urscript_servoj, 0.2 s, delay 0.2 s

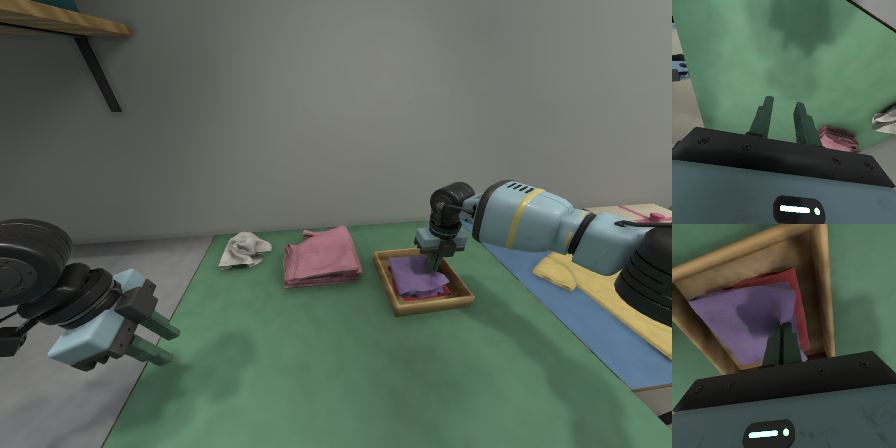R joints 121 37 -99 66 -87 83 30, 635 -315 52, -2 -2 -100, -1 -100 2, 2. L joints 124 66 -87 124 99 -78 -23, 435 242 139, 5 -28 -96, 99 17 0, 30. Torso joints 340. Base. Head -6 34. Camera 224 -9 499, 82 -8 -57, -10 -99 0
servoj([2.1127, 0.6545, -1.7250, 1.1589, -1.5199, 1.4412, 0.5153]) # right
rq_move(249) # right
servoj([2.1576, 1.1569, -1.5214, 2.1684, 1.7350, -1.3586, -0.3942]) # left
rq_move(186) # left
set_torso([0.340])
set_base([0.000, 0.000, 0.0000])
set_head([-0.1005, 0.6013])

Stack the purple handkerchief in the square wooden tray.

servoj([2.1055, 0.6523, -1.7256, 1.1556, -1.5229, 1.4344, 0.5131]) # right
rq_move(252) # right
